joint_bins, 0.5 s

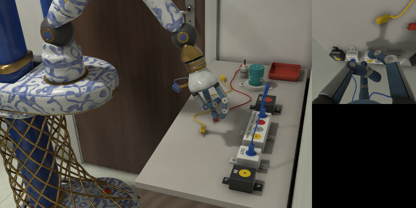R joints 7 36 -3 103 -20 17 -42, 621 -115 96, 40 -18 -90, 60 79 10, 29, tips 0 29 102, 17 10 146, -17 10 147. Torso joints 534. Base. Camera 796 -1103 712, -30 82 -49, 95 31 -6

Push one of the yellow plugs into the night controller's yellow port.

89 131 110 123 95 167 121 52 128 128 128 128 128 128 128 128 128 128 128 128 128
